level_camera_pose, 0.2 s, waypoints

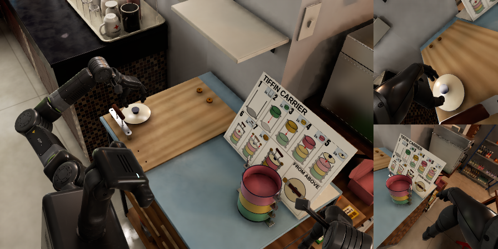R 319 832 435, -22 96 19, 66 0 75, 96, tips 15 -12 123, 21 106 124, 4 106 125, -13 107 122, -28 104 102. L -199 1008 1074, 0 100 0, -84 0 -54, 50, tips 15 -14 124, 24 -79 125, 6 -79 125, -10 -40 66, -21 -39 60. Base. Camera 1088, 1 73 69, 100 -1 0
R580708359478596519566500575096t500500500i500500500m500500500r500500500l500500500 L450752518500600500416500446050t500500500i500500500m500500500r500500500l500500500 B500500500

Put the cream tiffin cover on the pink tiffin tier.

L450753519500600500416500446050r500499500l501500499
